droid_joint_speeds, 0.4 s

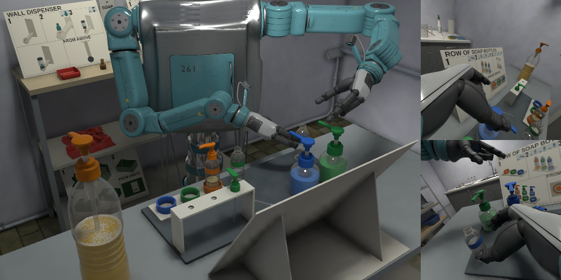R joints 28 -2 -63 104 18 -49 71, 327 237 97, -29 80 -53, 94 34 0, 58, tips 15 10 125, 23 83 125, 7 84 125. L joints 91 88 -89 111 131 -32 18, 473 288 247, 0 -82 -57, -100 0 0, 64, tips 15 8 123, 15 -99 126, 6 -43 74. Torso joints 311. Base. Camera 1445 -40 707, -88 4 -48, 6 100 -2

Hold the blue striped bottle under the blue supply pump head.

[0.13, -0.09, -0.28, -0.28, -0.21, 0.22, 0.35, 0.45, 0.000, 0.011, 0.000, 0.000, -0.010, 0.000, 0.000, -0.009, 0.000, 0.00, 0.00, 0.00, 0.00, 0.00, 0.00, 0.00, 0.50, 0.000, -0.020, 0.003, 0.001, 0.004, 0.000, 0.000, 0.000, 0.000, 0.000, 0.000, 0.000, 0.000]
